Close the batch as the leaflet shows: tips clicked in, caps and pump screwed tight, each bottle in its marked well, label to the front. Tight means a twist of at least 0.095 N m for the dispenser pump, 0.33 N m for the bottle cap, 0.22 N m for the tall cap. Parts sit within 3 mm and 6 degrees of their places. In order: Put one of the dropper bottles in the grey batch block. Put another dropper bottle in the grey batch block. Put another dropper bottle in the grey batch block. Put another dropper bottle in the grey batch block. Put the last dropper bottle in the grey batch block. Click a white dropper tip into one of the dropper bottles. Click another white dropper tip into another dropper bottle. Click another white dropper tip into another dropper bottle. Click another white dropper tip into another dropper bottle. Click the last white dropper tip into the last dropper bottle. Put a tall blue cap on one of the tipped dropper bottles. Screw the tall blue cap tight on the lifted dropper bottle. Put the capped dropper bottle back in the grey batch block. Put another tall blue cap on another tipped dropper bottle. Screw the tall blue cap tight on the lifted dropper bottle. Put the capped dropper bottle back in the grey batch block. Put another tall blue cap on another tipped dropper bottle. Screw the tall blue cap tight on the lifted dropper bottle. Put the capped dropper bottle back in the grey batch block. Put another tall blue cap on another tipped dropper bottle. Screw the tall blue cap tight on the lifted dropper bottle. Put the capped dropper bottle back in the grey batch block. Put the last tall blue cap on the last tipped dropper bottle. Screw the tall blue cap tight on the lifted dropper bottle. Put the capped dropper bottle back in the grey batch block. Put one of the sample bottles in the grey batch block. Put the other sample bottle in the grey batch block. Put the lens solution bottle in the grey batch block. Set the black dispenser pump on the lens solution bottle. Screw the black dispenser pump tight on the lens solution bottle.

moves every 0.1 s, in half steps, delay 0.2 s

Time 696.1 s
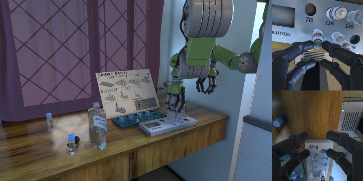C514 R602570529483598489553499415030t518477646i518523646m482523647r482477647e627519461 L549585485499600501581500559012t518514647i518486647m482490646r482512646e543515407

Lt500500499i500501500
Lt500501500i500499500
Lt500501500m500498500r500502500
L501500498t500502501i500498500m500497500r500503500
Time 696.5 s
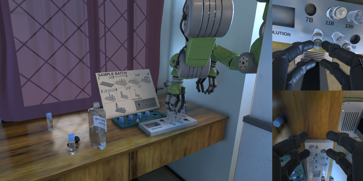C514 R602570529483598489553499415030t518477646i518523646m482523647r482477647e627519461 L549585485498600501581500559012t518514646i518486647m482489646r482512646e543515407

Lt500503500i500497500m500496500r500504500
Lt500504500i500497500m500496500
Lm500496501r500503501
Lm500496501
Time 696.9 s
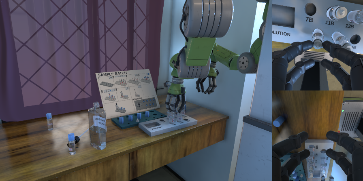C514 R602570529483598489553499415030t518477646i518523646m482523647r482477647e627519461 L549585485498600501581501559016t518516647i518484647m482487646r482515646e543515407

hold
Lr500501500
hold
Lm500499500
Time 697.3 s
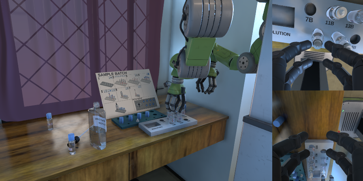C514 R602570529483598489553499415030t518477646i518523646m482523647r482477647e627519461 L549585485499600501581501559021t518519647i518482647m482483646r482517647e543515407

L498490499
L500482500499500497500t500497500i500504500m500503500r500497500
Lt500495500i500506500m500505500r500495500
L501494498498500499500t500495500
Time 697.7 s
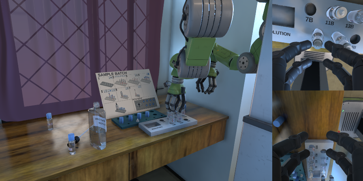C514 R602570529483598489553499415030t518477646i518523646m482523647r482477647e627519461 L549584485498600501581501559021t518519647i518482647m482482646r482518647e543515407

Lt500495500i500505500m500505500r500495500
Lt500496499i500507498m500506498r500494498
Lt500488495i500519491m500518492r500482492
L499500497t500497499i500505498m500504499r500496499
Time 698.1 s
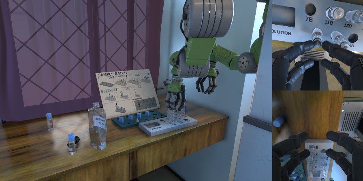C514 R602570529483598489553499415030t518477646i518523646m482523647r482477647e627519461 L549582485500600500581500559010t518513647i518487647m482487647r482513647e543514408

L500506496t500496499i500506498m500505499r500495499
L500512496t500496499i500508497m500504499r500495499
L499518493t500494498i500510496m500507497r500493497
L499522493i500509496
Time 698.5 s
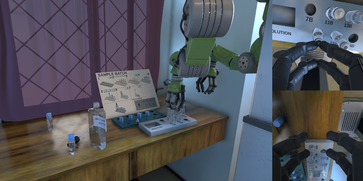C514 R602570529483598489553499415030t518477646i518523646m482523647r482477647e627519461 L549582485499600500581500559001t518510646i518493645m482493645r482507645e543514408

L500522491t500495499i500507498m500504499r500496499
Lt500497499i500505499m500502499r500498499
hold
Li500504499m500501499r500499499
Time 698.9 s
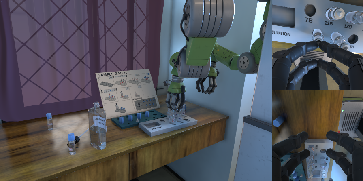C514 R602570529483598489553500415030t518477646i518523646m482523647r482477647e627519461 L549583485499600502581500559001t518509645i518492645m482494645r482506645e543515408

L499518493t500498500i500504500m500501500
L498508495t500501501i500500501m500498501r500503501
L499498497t500507501i500493501m500492501r500509501
L501496498t500510501i500489501m500488501r500512501
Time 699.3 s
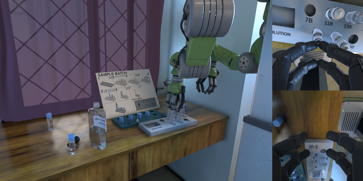C514 R602570529483598489553500415030t518477646i518523646m482523647r482477647e627519461 L549583485499600502581500559001t518509645i518492645m482493645r482507645e543515407

L500492500t500504501i500494501m500495501r500505501
L499478497500498500500t500505500i500493501m500493501r500507501
L496466498500494500500t500504501i500494501m500495501r500506501
L485464503500484500500t500505500
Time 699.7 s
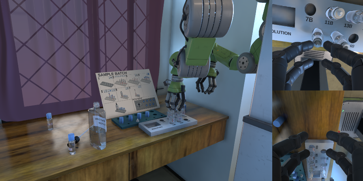C514 R602570529483598489553499415030t518477646i518523646m482523647r482477647e627519461 L549582485499600500581500559017t518517646i518484646m482484646r482516646e543514408

L466470509500470500500m500497500r500503500
L439494520500456500500
L420520527500444500500
L406536531500438500500
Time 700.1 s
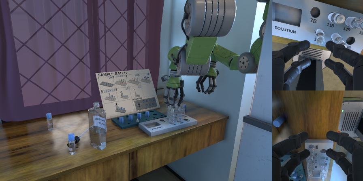C514 R602570529483598489553499415030t518477646i518523646m482523647r482477647e627519461 L545576486499600501573500568026t518521647i518479647m482479647r482521647e543513409

L403538532500436500500
L403538532499436502500
L404538530501434503500
L408540528501436503500
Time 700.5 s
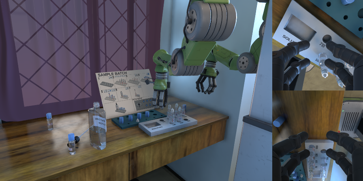C514 R602570529483598489553499415030t518477646i518523646m482523647r482477647e627519461 L527582492500600500539500592027t518521647i518479647m482479647r482521647e540514417

L416544525502440501500
L443548517502452501500
L473546508501466503500
L493528501503482504500
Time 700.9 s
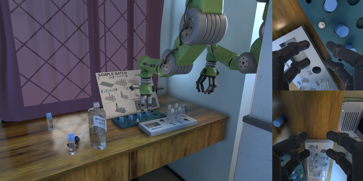C514 R602570529483598489553499415030t518477646i518523646m482523647r482477647e627519461 L508590498500600499494501600027t518521647i518478647m482479647r482521647e533515427

L500510500
hold
hold
L499516502
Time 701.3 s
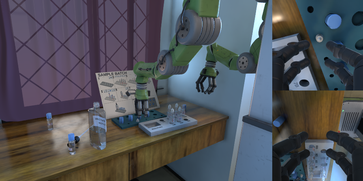C514 R602570529483598489553499415030t518477646i518523646m482523647r482477647e627519461 L504597500500600500478500597027t518521647i518478647m482479647r482521647e531516430

L497534505
L498542504
L500534500
L501520498
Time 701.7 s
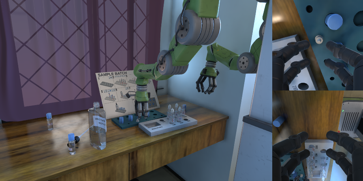C514 R602570529483598489553499415030t518477646i518523646m482523647r482477647e627519461 L504601500499600500478500598027t518521647i518478647m482479647r482521647e531516431

hold
L500500496500500500500
Lt500497500i500503500m500503500r500498500
Lt500495500i500505500m500505500r500495500
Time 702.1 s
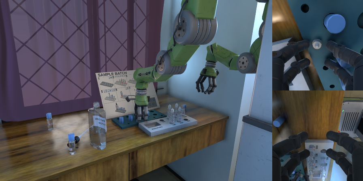C514 R602570529483598489553499415030t518477646i518523646m482523647r482477647e627519461 L504605501499600500478500598027t518521647i518478647m482479647r482521646e530517433

Li500505500m500505500r500499500
Lt500495500i500505500m500505500r500501500
Lt500497499i500505499m500505499r500496499
Lt500494498i500510497m500510497r500489497
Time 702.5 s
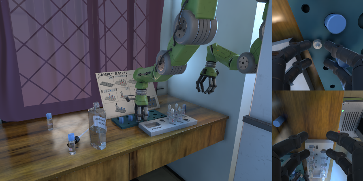C514 R602570529483598489553499415030t518477646i518523646m482523647r482477647e627519461 L504605501499600500478500598019t518517647i518482647m482483647r482519646e530517433

Lt500490496i500515494m500515494r500482494
hold
L500496500t500490496r500491497
L501482498t500491497
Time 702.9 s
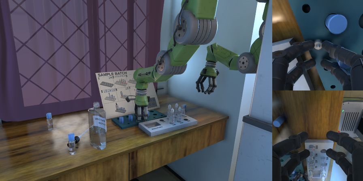C514 R602570529483598489553499415030t518477646i518523646m482523647r482477647e627519461 L504605501499600500478500598010t518514646i518487646m482492644r482510644e530517433

L504464500t500492497i500511496m500504498r500496499
L519448510t500493498i500510497m500503499r500497500
L536442526t500494498i500508497m500501500r500499500
L560448544t500496499i500506498m500499501r500501501
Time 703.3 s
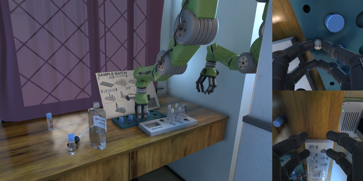C514 R602570529483598489553499415030t518477646i518523646m482523647r482477647e627519461 L504602501499600500478500598010t518513646i518487646m482495643r482507643e531516432

L579460556t500497499i500505499m500498501r500502501
L591464563t500498499i500503499m500497501r500503501
L594466557t500498499i500502499m500497501r500504501
L598464546t500499499m500496501r500504501
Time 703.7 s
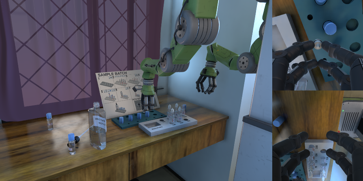C514 R602570529483598489553499415030t518477646i518523646m482523647r482477647e627519461 L515592509499600500478500598011t518513646i518487646m482493644r482508644e534514436

L603464533i500502499
L609464518t500499500i500501500r500502501
L609464504t500496499i500505498m500502499r500498499
L610466493t500493497i500510496m500508497r500492497
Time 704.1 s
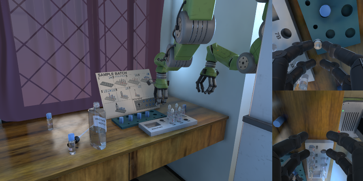C514 R602570529483598489553499415030t518477646i518523646m482523647r482477647e627519461 L536585520499600499478500598012t518514646i518486646m482490645r482512645e541510444

L608468485m500507497r500493497
L603474483t500495498i500508497m500504499r500496499
L591484483499498497500t500496499i500507498m500500501r500500501
L559506487i500506498
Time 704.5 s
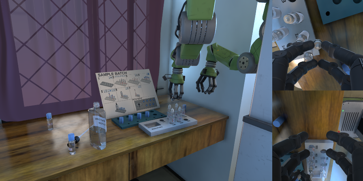C514 R602570529483598489553499415030t518477646i518523646m482523647r482477647e627519461 L559578520499600500478500598010t518513646i518487646m482494643r482508644e549509444

L529526493t500496499m500499500r500501500
L507524495t500497499i500504499m500498500r500502500
Li500503500m500497501r500503501
Lt500498499i500502499m500497501r500503501
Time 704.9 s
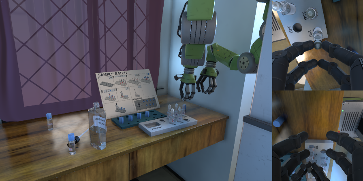C514 R603570529483598489553499415030t518477646i518523646m482523647r482477647e627519461 L573579518499600499477501597011t518513646i518487646m482493644r482508645e554509444

L499498497i500502499m500497501r500503501
L499500497t500499500i500502499r500503501
L499510497501500503500m500498501
L498520499500500504500i500504499m500500501r500500501
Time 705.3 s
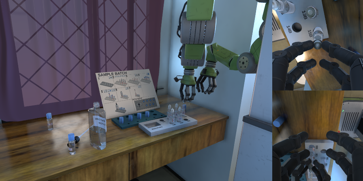C514 R602570529483598489553499415030t518477646i518523646m482523647r482477647e627519461 L573580518500600499477501597012t518513646i518486646m482490645r482511645e554509444

L498524499t500498499i500503499r500499500
L497522496
L499512497502500501500
Li500502500m500499500r500501500
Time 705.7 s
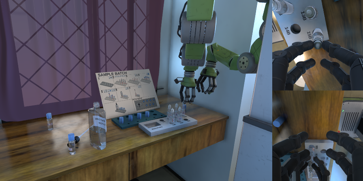C514 R602570529483598489553499415030t518477646i518523646m482523647r482477647e627519461 L573583518498600499477501597012t518514647i518486646m482489646r482513646e555509445

Lt500499500
hold
Li500501500
Lt500499500
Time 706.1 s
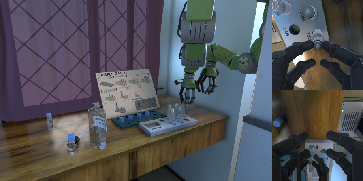C514 R602570529483598489553499415030t518477646i518523646m482523647r482477647e627519461 L573585518497600499477500597012t518513646i518486647m482489646r482513646e555510445

Lt500500499i500499500
Lt500501500i500498500m500499500r500501500
Lt500502500i500498500m500498500r500502500
Lt500503500i500497500m500497500r500503500
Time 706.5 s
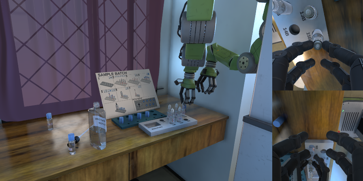C514 R602570529483598489553499415030t518477646i518523646m482523647r482477647e627519461 L573585518497600499477500597012t518514646i518486647m482488646r482513646e555510445

Lt500503500i500497500m500497500r500503500
Lm500495500r500503500
hold
Lt500501500
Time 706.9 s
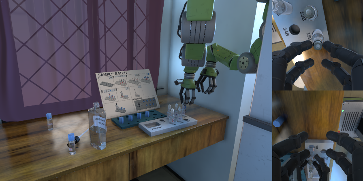C514 R602570529483598489553499415030t518477646i518523646m482523647r482477647e627519461 L573585518497600499477500597018t518517646i518483647m482486646r482516646e555510445

hold
hold
L499496497r500501500
L497488496502500496500
L497480496503500495500
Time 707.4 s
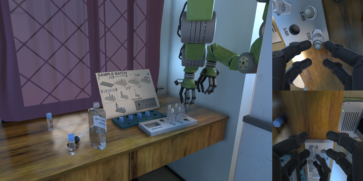C514 R602570529483598489553499415030t518477646i518523646m482523647r482477647e627519461 L573585518497600499477500597021t518518646i518481647m482482646r482518646e555510445

L499484497
hold
hold
Lt500498500i500504499m500502500r500498500
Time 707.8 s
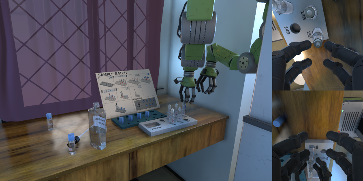C514 R602570529483598489553499415030t518477646i518523646m482523647r482477647e627519461 L573582518500600501477499597021t518518646i518481647m482482646r482519646e554510443

Lt500496500i500506499m500504500r500496500
Li500505500m500504500
Lt500496500i500504500m500504500r500496500
Lt500496500i500503500m500504500r500496500
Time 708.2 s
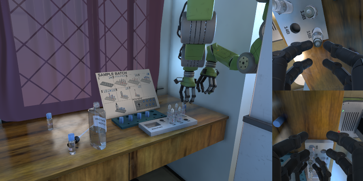C514 R602570529483598489553499415030t518477646i518523646m482523647r482477647e627519461 L573582518499600501477499597015t518516646i518485646m482484646r482516646e554510443

Lt500498500i500504499m500504499r500496499
Lt500488495i500519492m500519492r500482492
Lt500499499i500502499m500502499r500498499
L499500497t500491496i500512494m500512495r500488495
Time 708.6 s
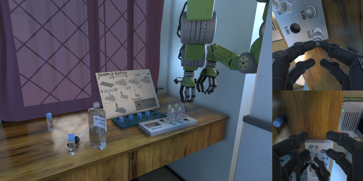C514 R602570529483598489553499415030t518477646i518523646m482523647r482477647e627519461 L573582518499600501477499597006t518512646i518489646m482489646r482512646e554510443

L497506496t500491496i500513493m500511495r500489495
L498512495t500489495i500516492m500514493r500486493
L497516494t500490496i500515493m500512494r500488494
L498520492r500489495
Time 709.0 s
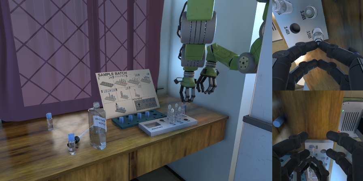C514 R602570529483598489553499415030t518477646i518523646m482523647r482477647e627519461 L573583518499600501477499597000t518509645i518492645m482495644r482506644e554510443

L497520494498500499500i500515493
Lt500492497m500511495
hold
Li500515494m500510495
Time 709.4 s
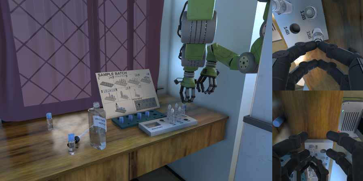C514 R602570529483598489553500415030t518477646i518523646m482523647r482477647e627519461 L573583518499600501477499597000t519507644i518491645m482495644r482506644e554510444

R502504501501498498500t500497500i500503500m500503499r500497500 L498518492t500493497i500514494r500490495
R514526508507494490500t500492500i500508500m500508499r500492500 L498508495t500498499i500508497m500504498r500495498
R528554515517488482500 L499498497t500506501i500497500m500494501r500506501
R539582528530478473500 L498494499t500512503i500490502m500486503r500513503
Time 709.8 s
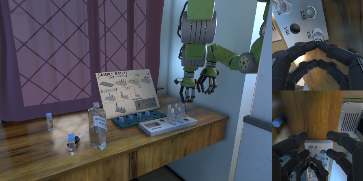C514 R603570529484598489553500415032t518476646i518524646m482524647r482476647e627519461 L573583518499600501477499597000t519507644i518491645m482495644r482506644e554510444

R545596543545470467500m500502500 L498490499t500507502i500493502m500491502r500508502
R538588564561462462500 L499476497501498498500t500509502i500490502m500489502r500510502
R521568579574454465500 L497462494501492498500t500510500i500488501m500488501r500512501
R492534587581446468500 L478458490500478500500t500510500i500489500
